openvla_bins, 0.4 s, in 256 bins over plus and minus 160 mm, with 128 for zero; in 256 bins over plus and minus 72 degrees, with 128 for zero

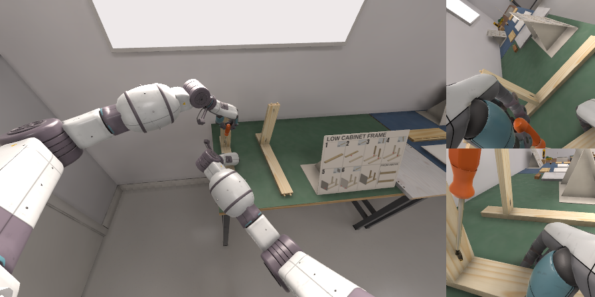R 29 70 931, -7 20 98, 99 -8 9, 34, tips 21 20 153, 21 94 154, 9 56 79. L 17 -114 790, -1 39 92, -98 16 -8, 5, tips 26 -47 152, 36 -82 156, 8 -63 151. Base. Head 2 46. Camera 1538, 0 -70 -72

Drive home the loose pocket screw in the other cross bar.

128 128 128 128 128 128 41 128 128 128 128 128 128 128 128 128 127 128 136 128 127 128 0 128 128 128 128 128 128 128 128 128 128 128 128 128 128
